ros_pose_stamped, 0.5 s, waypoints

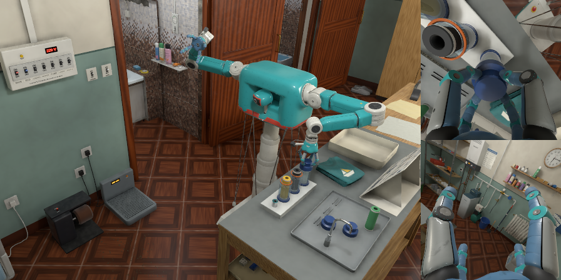R 412 -292 1446, 90 44 -7, 39 -86 -33, 126, tips 0 -73 123, 72 0 123, 0 72 123, -72 0 123. L 258 405 986, -1 0 -100, 1 -100 0, 42, tips 0 27 123, 28 0 122, 0 -29 122, -28 0 122. Base. Camera 1658 1071 1996, -61 -60 -52, -71 71 2
right_pose: {position: {x: 0.4121, y: -0.2923, z: 1.4464}, orientation: {x: -0.730, y: -0.043, z: -0.630, w: 0.263}}
right_gripper: {position: 0.1261}
right_thumb: {thumb_x: 0.0000, thumb_y: -0.0726, thumb_z: 0.1232}
right_index: {index_x: 0.0724, index_y: 0.0000, index_z: 0.1233}
right_middle: {middle_x: 0.0000, middle_y: 0.0724, middle_z: 0.1233}
right_ring: {ring_x: -0.0724, ring_y: 0.0000, ring_z: 0.1233}
left_pose: {position: {x: 0.2583, y: 0.4050, z: 0.9862}, orientation: {x: 1.000, y: 0.003, z: -0.003, w: 0.001}}
left_gripper: {position: 0.0418}
left_thumb: {thumb_x: 0.0000, thumb_y: 0.0266, thumb_z: 0.1226}
left_index: {index_x: 0.0276, index_y: 0.0000, index_z: 0.1223}
left_middle: {middle_x: 0.0000, middle_y: -0.0286, middle_z: 0.1224}
left_ring: {ring_x: -0.0278, ring_y: 0.0000, ring_z: 0.1222}
base: {forward: 0.0000, left: 0.0000, turn_left: 0.000}

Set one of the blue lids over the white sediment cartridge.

right_pose: {position: {x: 0.4129, y: -0.2915, z: 1.4463}, orientation: {x: -0.730, y: -0.044, z: -0.629, w: 0.263}}
right_middle: {middle_x: 0.0000, middle_y: 0.0723, middle_z: 0.1233}
left_pose: {position: {x: 0.2588, y: 0.4055, z: 0.9828}, orientation: {x: 0.840, y: -0.543, z: -0.003, w: 0.007}}
left_gripper: {position: 0.0270}
left_thumb: {thumb_x: 0.0000, thumb_y: 0.0065, thumb_z: 0.1142}
left_index: {index_x: 0.0007, index_y: 0.0000, index_z: 0.1102}
left_middle: {middle_x: 0.0000, middle_y: -0.0012, middle_z: 0.1091}
left_ring: {ring_x: -0.0008, ring_y: 0.0000, ring_z: 0.1101}
base: {forward: 0.0001, left: 0.0000, turn_left: 0.000}
